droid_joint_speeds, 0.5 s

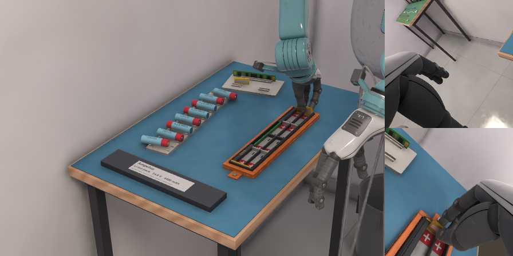R joints -28 51 -37 103 -143 87 21, -19 -389 32, -7 -4 -100, -95 -31 8, 2, tips 16 40 124, 22 56 126, 3 56 125. L joints 5 6 -65 104 -28 -85 65, 282 -25 134, 0 0 -100, -100 0 0, 96, tips 15 12 123, 21 -106 124, 4 -106 125. Torso joints 488. Base. Camera 957 497 736, -50 -70 -51, -80 60 -3

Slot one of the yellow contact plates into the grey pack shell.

[0.00, 0.00, 0.00, 0.00, 0.00, 0.00, 0.00, 0.90, 0.001, -0.011, 0.001, 0.000, 0.010, 0.000, 0.000, 0.004, -0.001, 0.00, 0.00, 0.00, 0.00, 0.00, 0.00, 0.00, 0.00, 0.000, 0.000, 0.000, 0.000, 0.000, 0.000, 0.000, 0.000, 0.000, 0.001, 0.000, 0.000, 0.000]
